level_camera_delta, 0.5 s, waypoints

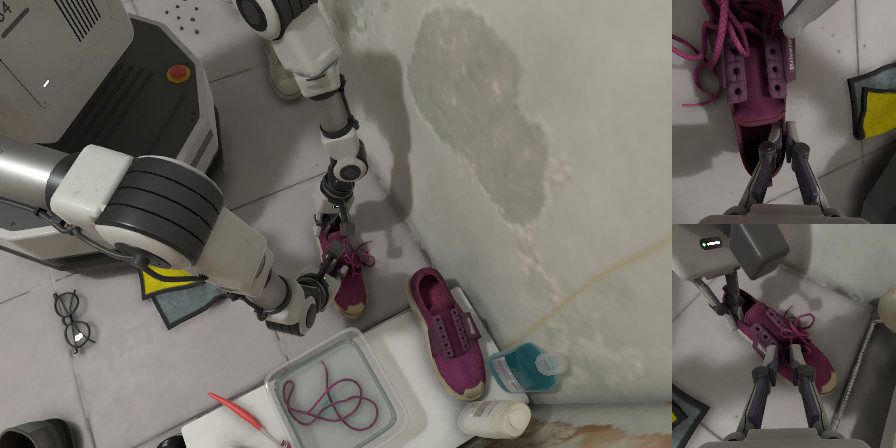R 46 842 267, 38 73 56, 85 -4 -52, 15. L 14 885 377, -21 94 -26, -95 -26 -17, 4. Camera 947, 5 91 40, 100 -5 0

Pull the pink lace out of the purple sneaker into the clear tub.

R503504502486464495500 L498504501499500500497
